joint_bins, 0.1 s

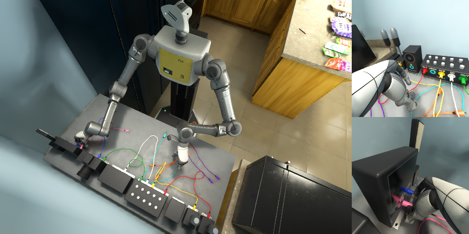R joints 32 24 -22 68 -7 -80 118, 755 -404 47, 42 8 -90, 7 -100 -6, 0, tips 18 41 122, 19 63 123, 7 49 67, -11 46 60. L joints 25 43 -42 125 9 -95 108, 599 239 164, 27 -27 -93, -71 -71 0, 10, tips 17 -32 122, 18 -70 123, 7 -47 80, -11 -43 71. Torso joints 826. Base. Camera 839 316 1229, -44 -17 -88, -43 90 4

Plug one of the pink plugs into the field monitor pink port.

130 127 128 124 128 129 128 0 128 128 128 128 128 128 128 128 128 128 128 128 128 128 128 128 128 128 128 24 128 128 128 128 128 128 128 128 128 128 128 128 128 128 128 128
